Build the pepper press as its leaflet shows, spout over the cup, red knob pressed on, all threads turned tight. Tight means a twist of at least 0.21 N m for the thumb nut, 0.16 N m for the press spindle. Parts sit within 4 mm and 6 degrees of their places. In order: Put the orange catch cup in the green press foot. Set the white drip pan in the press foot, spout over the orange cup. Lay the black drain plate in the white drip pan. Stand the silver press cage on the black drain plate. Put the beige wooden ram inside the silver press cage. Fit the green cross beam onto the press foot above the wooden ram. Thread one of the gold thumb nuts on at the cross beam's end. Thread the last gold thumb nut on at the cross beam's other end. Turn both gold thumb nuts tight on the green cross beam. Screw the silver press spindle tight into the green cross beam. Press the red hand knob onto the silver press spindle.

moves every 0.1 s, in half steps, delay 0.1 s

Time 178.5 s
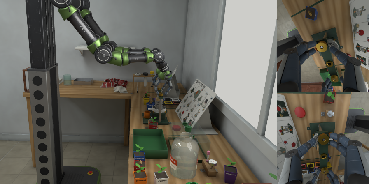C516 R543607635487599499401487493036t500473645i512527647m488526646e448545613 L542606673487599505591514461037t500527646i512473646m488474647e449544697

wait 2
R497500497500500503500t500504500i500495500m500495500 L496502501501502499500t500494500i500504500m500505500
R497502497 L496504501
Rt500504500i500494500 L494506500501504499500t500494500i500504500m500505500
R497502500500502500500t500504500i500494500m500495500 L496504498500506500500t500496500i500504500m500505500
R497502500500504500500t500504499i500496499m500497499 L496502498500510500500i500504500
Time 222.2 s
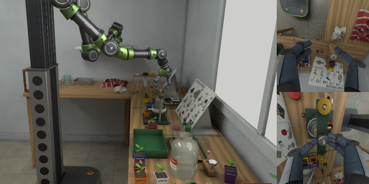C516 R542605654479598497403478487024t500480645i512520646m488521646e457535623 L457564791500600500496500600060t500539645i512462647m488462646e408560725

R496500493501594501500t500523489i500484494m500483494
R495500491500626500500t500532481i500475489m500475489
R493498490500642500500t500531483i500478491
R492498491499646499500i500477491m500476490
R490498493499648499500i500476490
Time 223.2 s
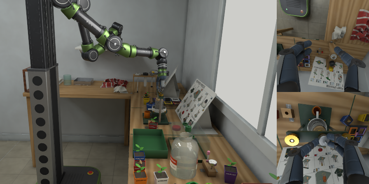C516 R541606653501597523502477597017t500483643i512518645m488518645e463527627 L457564791500600500496500600060t500539645i512462647m488462646e408560725

R492498500499646501500t500528486i500478491m500477491
R493498501500646503500
R493498501501646501500
R494498503501648501500
R496498501501648501500t500526487i500480492m500479491
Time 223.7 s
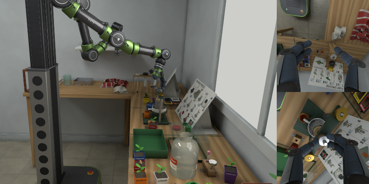C516 R540606654519597511584478550018t500483644i512518645m488518646e467522627 L457564791500600500496500600060t500539645i512462647m488462646e408560725

R497498503501648501500
R499498501501648501500
R500498503501648501500t500525488
R501498501503648500500
R503498500503650500500
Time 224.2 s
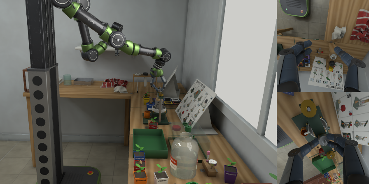C516 R541606655519598489586478455018t500483644i512518645m488518646e466525625 L457564791500600500496500600060t500539645i512462647m488462646e408560725

R503498500503650500500
R503498497503650500500
R503498497501648499500
R504498496501648499500i500481492m500480492
R503498494500648497500
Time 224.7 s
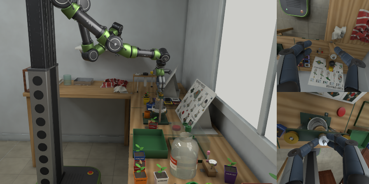C516 R541606655498597478496478403018t500482644i512517645m488518646e461531622 L457564791500600500496500600060t500539645i512462647m488462646e408560725

R502498493500648497500
R502498493500642497500
R502498493502618496500t500524489i500482493m500481492
R500498494502586496500
R497498494500550497500
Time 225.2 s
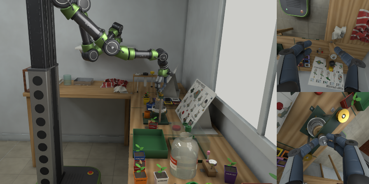C516 R542606655482598488421478442018t500482644i512517645m488518646e457535622 L457564791500600500496500600060t500539645i512462647m488462646e408560725

hold
Ri500483493m500482492
R497498497
hold
hold
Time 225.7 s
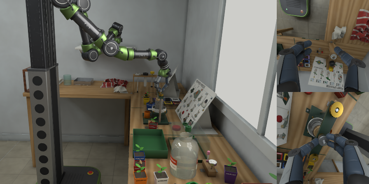C516 R542606654481598490416478451018t500482644i512517645m488518646e457535622 L457564791500600500496500600060t500539645i512462647m488462646e408560725

Rt500512496i500491497m500491497
R497500497t500501500i500499500m500499500
R497500497500496500500t500499500i500501500m500501500
R497500497500494500500t500498500i500502500m500502500
R497498497500488500500t500497500i500503500m500503500
R497496497500478500500t500495500i500505500m500505500
R494494500500438500500t500494500i500506500m500505500
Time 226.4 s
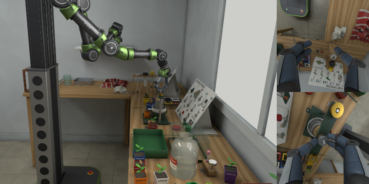C516 R542606654481598488419478446027t500477645i512521646m488522646e457535622 L457564791500600500496500600060t500539645i512462647m488462646e408560725

R493494501500396500500t500495501i500505501
R491494503501364499500
R493494501501350499500
R492494500503344500500m500501500
R493496498503342500500
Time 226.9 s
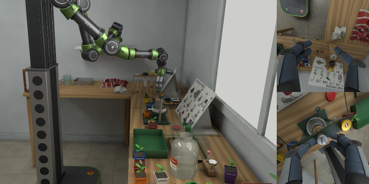C516 R541606654497597477487477403036t500472645i512526647m488526646e459533622 L457564791500600500496500600060t500539645i512462647m488462646e408560725

R493496498503342500500
R492498497503342500500
R492496497503342500500
R492496494501342501500
R492496494501342501500
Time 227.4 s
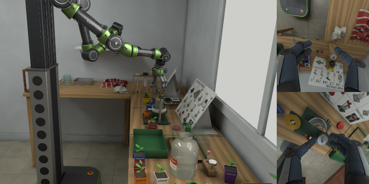C516 R541605654519597488580477445036t500472645i512526647m488526646e465526624 L457564791500600500496500600060t500539645i512462647m488462646e408560725

R493496493501342501500
R493498493500342503500
R496496493499342501500
R496498493499342501500
R497498491500342500500
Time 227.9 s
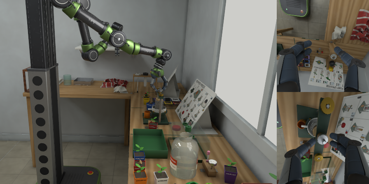C516 R541605654520597511586478547036t500472645i512526647m488526646e467522627 L457564791500600500496500600060t500539645i512462647m488462646e408560725

R499498493500342500500
R499496493499342501500
R500496494497342500500
R502496496499342499500
R502500496499342499500
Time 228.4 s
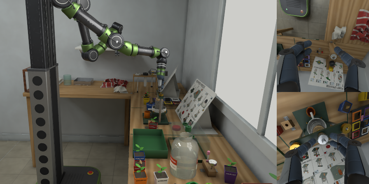C516 R542605653499597523498477597036t500472645i512526647m488526646e463527627 L457564791500600500496500600060t500539645i512462647m488462646e408560725

R503498497499342499500
R501498499499342499500
R501498501500342497500
R501498501500342497500
R501498501500348497500
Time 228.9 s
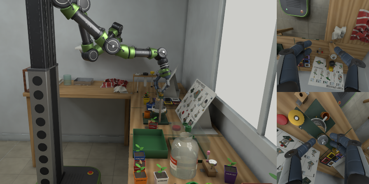C516 R542605654479597510412477542036t500472645i512526647m488526646e458534624 L457564791500600500496500600060t500539645i512462647m488462646e408560725

R501498501500376497500
R501498499502412496500
R500498497500450497500
R499498499501476499500
hold
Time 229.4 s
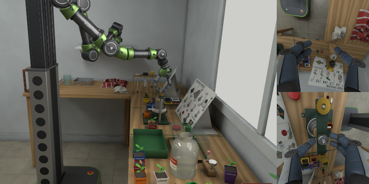C516 R542605654478598497404478484036t500472645i512526647m488526646e457535623 L457564791500600500496500600060t500539645i512462647m488462646e408560725

R497498497
R497498497
hold
Rt500505500i500495500m500496500
R497502497499500499500
R497502497499502499500t500505500i500495500
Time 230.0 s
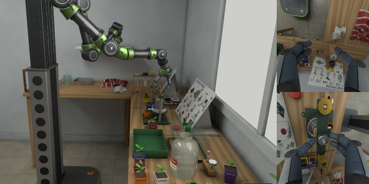C516 R542605654478598497404478483032t500475646i512524647m488525646e457535623 L457564791500600500496500600060t500539645i512462647m488462646e408560725

R496504498499504499500t500505500i500495500m500496501
R496502498500506500500m500496501
R497502497500510500500t500501500i500499500m500499500
R497500494500534500500t500508497i500494498m500495498
R496500493500576500500t500516494i500488496m500489496
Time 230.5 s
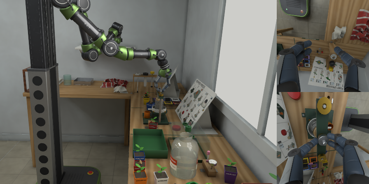C516 R542606654479598497403478487023t500479646i512519647m488520647e457535623 L457564791500600500496500600060t500539645i512462647m488462646e408560725

R496500493500612500500t500520491i500485494m500485494
R495498491500636500500t500520491i500485494
R495498491499644499500m500486495
R493498493499648499500t500520492i500485495m500485495
R492498494499648499500t500521491i500484494
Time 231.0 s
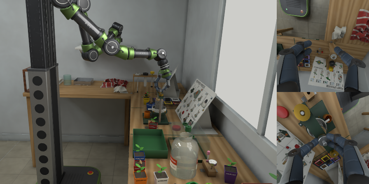C516 R542606653483597514423478560019t500482644i512517646m488519646e459532625 L457564791500600500496500600060t500539645i512462647m488462646e408560725

R492498494499648499500
R490498496500646500500
R492498497499646501500t500520492
R492498497499646501500
R492498500499648501500
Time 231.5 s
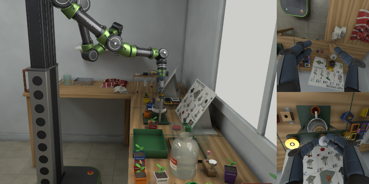C516 R541607653503598522511478597018t500482644i512517646m488519646e464526627 L457564791500600500496500600060t500539645i512462647m488462646e408560725

R492498500500648500500
R493498501500648500500
R494498500500648500500t500519492i500485494m500486495
R496498501501648501500
R496498501503648500500
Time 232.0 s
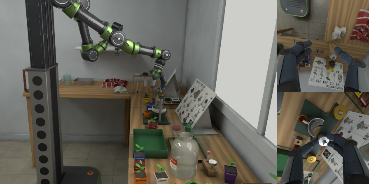C516 R540607654520598508589478541019t500482644i512517646m488518646e468521627 L457564791500600500496500600060t500539645i512462647m488462646e408560725

R497498503503648500500
R499498501501648499500
R501498501503648500500
R501498501503648500500
R503498500503648497500
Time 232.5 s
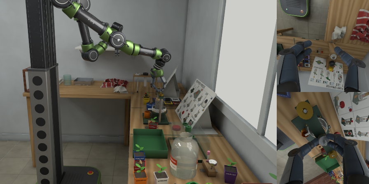C516 R541607655518597487581478446019t500482644i512517646m488518646e466525625 L457564791500600500496500600060t500539645i512462647m488462646e408560725

R501498499503648497500
R503498497503650497500
R503498497503650497500
R503498494501650499500
R503498494501648499500
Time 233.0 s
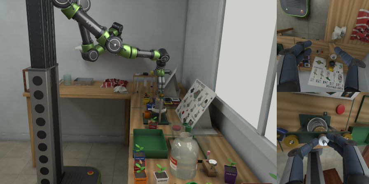C516 R542607655498597477496477403019t500482644i512517646m488518646e460532622 L457564791500600500496500600060t500539645i512462647m488462646e408560725

R502498493500648497500
R502498493502632496500
R500498494502604496500
R499498496502568496500
hold
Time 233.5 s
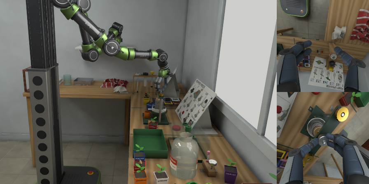C516 R542607654482597487421478442019t500481644i512517646m488518646e457535622 L457564791500600500496500600060t500539645i512462647m488462646e408560725

hold
hold
Rt500518493i500486495m500488496
R497498497499500499500
hold
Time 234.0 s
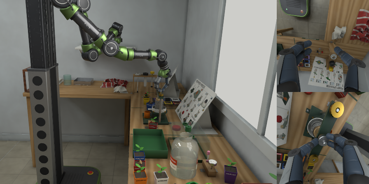C516 R542607654481598489416478451019t500481644i512517646m488518646e457535622 L457564791500600500496500600060t500539645i512462647m488462646e408560725

hold
Rt500514495i500489496m500491497
R497500497500498500500t500505499i500496499m500497499
R497500497500496500500t500499500i500501500m500501500
R496500498500494500500t500498500i500502500m500502500
R496498498500488500500t500497500i500503500m500503500
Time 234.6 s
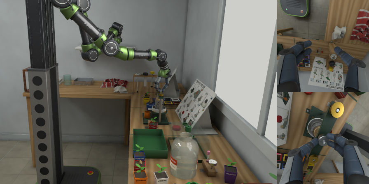C516 R542607654481598489416478450023t500479645i512518646m488520646e457535623 L457564791500600500496500600060t500539645i512462647m488462646e408560725

R497496500500478500500t500496500i500504500m500504500
R497494500500444500500t500494500i500507500m500505500
R494494500500408500500m500504500
R494494500500380500500
R493494501501366499500m500502500
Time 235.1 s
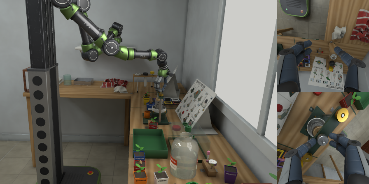C516 R541607654487597481445477420035t500473645i512526646m488525646e458534622 L457564791500600500496500600060t500539645i512462647m488462646e408560725

R493494501503362500500
R493494501503362500500
R493496498501362501500
R492498497501362501500
R493498496501360501500
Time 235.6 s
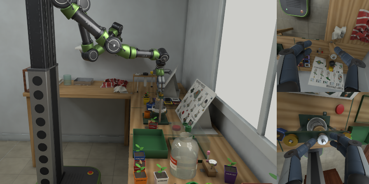C516 R541606654508597478534477409037t500472645i512526646m488526646e462530623 L457564791500600500496500600060t500539645i512462647m488462646e408560725

R493498496501360501500
R492496494501360501500
R492496494501362501500
R493496493501362501500
R493498493500366503500
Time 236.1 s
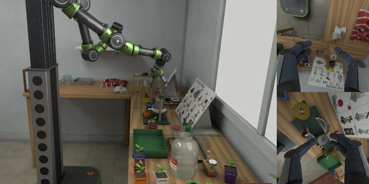C516 R541606654522597494594477476037t500472645i512526646m488526646e466524625 L457564791500600500496500600060t500539645i512462647m488462646e408560725

R494496494500388503500
R493496496499418501500
R494496497500452500500
hold
R494498497500492500500
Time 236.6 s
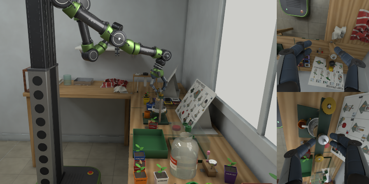C516 R540606654521598506593478529037t500472645i512526646m488526646e467522627 L457564791500600500496500600060t500539645i512462647m488462646e408560725

hold
hold
hold
R497498497t500507500i500496500m500492500
R499498499500502500500t500509500m500491500
R497500497500504500500t500504500i500496500m500496500
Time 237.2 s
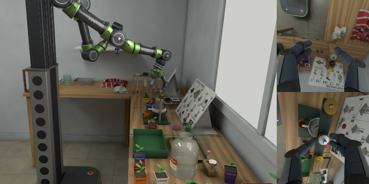C516 R541606654521598506593478530028t500477645i512524646m488521646e468521627 L457564791500600500496500600060t500539645i512462647m488462646e408560725

R497502497500506500500t500504500i500496500m500496500
R496502498500508500500t500499500i500496500
R496500498501518499500i500496500
R496498501501550499500t500508497i500495498m500494498
R496498501501588499500t500527488i500482493m500481492
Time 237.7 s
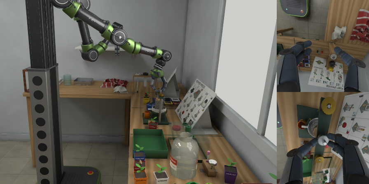C516 R541607654522598503597478514021t500480644i512518646m488518646e468520627 L457564791500600500496500600060t500539645i512462647m488462646e408560725

R496498501500616500500t500540475i500471485m500469484
R497496503500628500500t500541472i500468483m500467482
R500496503500634500500t500539474i500469484
R503496503501636499500t500537475
R503496503501636499500t500537476
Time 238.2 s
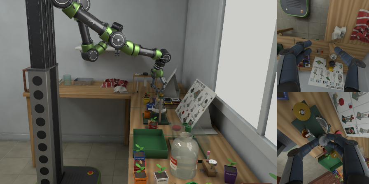C516 R541607655517597486578478441017t500483643i512518645m488517646e466525625 L457564791500600500496500600060t500539645i512462647m488462646e408560725

R504494502503632497500
R503494500503616497500
R503494500503598497500
R501494499501580499500
R503494497501568499500
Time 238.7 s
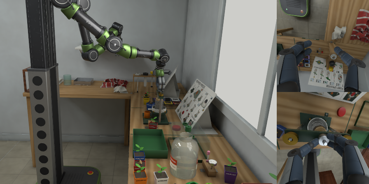C516 R541607655503598478514478404017t500483643i512517645m488517646e461531623 L457564791500600500496500600060t500539645i512462647m488462646e408560725

R501494499501558499500
R500494497501548499500
R500494497501532499500
hold
hold
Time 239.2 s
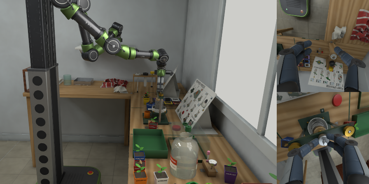C516 R542607655497598479485479403017t500483643i512517645m488518646e460532622 L457564791500600500496500600060t500539645i512462647m488462646e408560725

R497496497499504499500
Rt500536477m500466481
hold
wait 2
Rt500528485i500477489m500473487 L496478498500498500500
R497498497t500510496i500492497m500490497 L496458501
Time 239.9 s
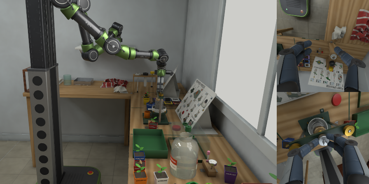C516 R542607655497598479484479404016t500483643i512517645m488518646e460532622 L457564791500600500496500600060t500539645i512462647m488462646e408560725

Rt500499500i500501500m500501500 L496446504
Rt500498500i500502500m500502500 L496448504
R497496497t500497500i500503500m500503500 L496462501
R497490497t500497500i500503500m500503500
R497470497t500485501i500514500m500514499
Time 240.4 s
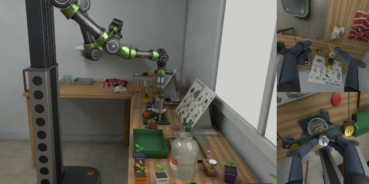C516 R542607655497598479484478404024t500480643i512520646m488521647e460532622 L457555792500600500495500600060t500539645i512462647m488462646e413558729

R499446493500502500500t500477502i500521501m500521500
R510422476504506499500t500481502i500519501
R524406455506512497500t500489501
R540402432510516496500
R550404413513522493500 L499498499
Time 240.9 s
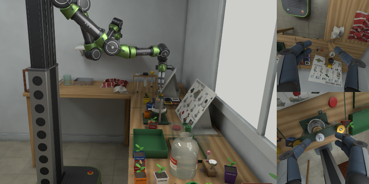C516 R544595651497598481480480404067t500457645i512541647m488542647e460534619 L457555792500600500495500600060t500539645i512462647m488462646e413558730

R560410401514524495500t500499500
R563414395516526493500
R565416394516524493500
R563420395514524495500
R559424402514522495500
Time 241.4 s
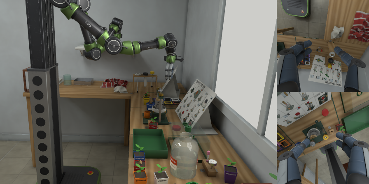C516 R557577632499600491464492407069t500456645i512542647m488542647e466529608 L457555792500600500495500600060t500539645i512462647m488462646e413558730

R551434412513520496500
R541448427511516497500
R531460445507512499500
R518474466504508499500
hold
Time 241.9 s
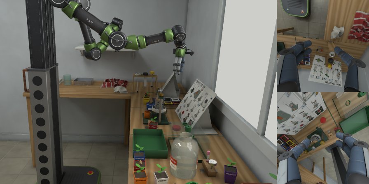C516 R567566617500600499452499412069t500456645i512542647m488542647e473521601 L457555792500600500495500600060t500539645i512462647m488462646e413558730

hold
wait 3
L497498497
hold
R497502497 L497502497
R497510497e504506499 L497510497e504510502
